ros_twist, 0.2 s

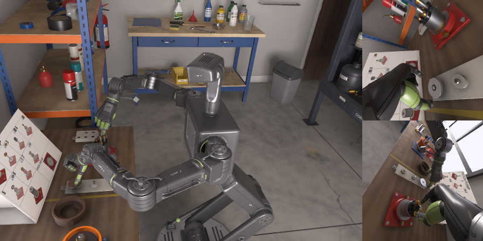R 472 -172 158, 23 -8 -97, 35 94 0, 13, tips 15 27 124, 15 66 126, 6 43 74, -10 40 66, -21 40 59. L 606 29 66, 41 15 -90, -33 94 0, 47, tips 15 -5 125, 15 -89 126, 6 -44 75, -10 -40 66, -22 -39 60. Base. Camera 370 1039 992, -18 -82 -54, -98 17 6

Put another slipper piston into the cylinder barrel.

right_twist: {linear: {x: 0.000, y: 0.000, z: 0.000}, angular: {x: 0.01, y: 0.02, z: 0.00}}
right_gripper: {position: 0.013}
right_thumb: {thumb_x: 0.000, thumb_y: 0.000, thumb_z: 0.000}
right_index: {index_x: 0.000, index_y: 0.000, index_z: 0.000}
right_middle: {middle_x: 0.000, middle_y: 0.000, middle_z: 0.000}
right_ring: {ring_x: 0.000, ring_y: 0.000, ring_z: 0.000}
right_little: {little_x: -0.002, little_y: -0.005, little_z: 0.004}
left_twist: {linear: {x: 0.000, y: 0.000, z: 0.000}, angular: {x: 0.00, y: 0.00, z: 0.00}}
left_gripper: {position: 0.047}
left_thumb: {thumb_x: 0.000, thumb_y: 0.000, thumb_z: 0.000}
left_index: {index_x: 0.000, index_y: 0.000, index_z: 0.000}
left_middle: {middle_x: 0.000, middle_y: 0.000, middle_z: 0.000}
left_ring: {ring_x: 0.000, ring_y: 0.000, ring_z: 0.000}
left_little: {little_x: 0.000, little_y: 0.000, little_z: 0.000}
cmd_vel: {linear: {x: 0.000, y: 0.000}, angular: {z: 0.00}}
